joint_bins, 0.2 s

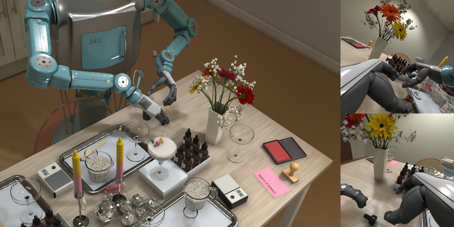R joints 93 21 -104 99 34 -38 104, 538 79 834, -6 53 -85, 97 24 8, 34, tips 15 13 124, 16 80 125, 6 44 75. L joints 2 46 -36 133 -34 -30 142, 441 110 851, 44 -86 -27, -90 -44 -6, 70, tips 15 -4 125, 21 -89 125, 4 -89 125. Torso joints 216. Camera 1614 -578 1987, -63 41 -67, 47 88 9

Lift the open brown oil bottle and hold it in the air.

133 118 122 119 148 127 119 91 128 128 128 128 128 128 128 128 128 102 119 144 117 109 149 141 185 128 128 128 128 128 128 128 128 128 128
